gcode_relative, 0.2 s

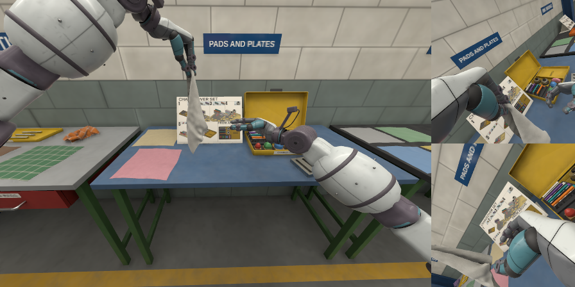R 839 -81 1070, 15 99 -6, 97 -16 -16, 47, tips 21 25 153, 30 92 155, 6 92 154. L 869 99 1276, 18 -21 -96, -82 51 -27, 0, tips 20 -51 153, 34 -62 155, 7 -61 154. Base. Camera 257 0 1301, 88 0 -48, 0 -100 0

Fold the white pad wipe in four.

T1 G91 G1 X-2.0 Y8.0 Z0.1 A-0.3 B2.1 C-2.2 S47.4
T2 G91 G1 X5.1 Y-0.3 Z-0.6 A0.1 B0.0 C-4.8 S0.0
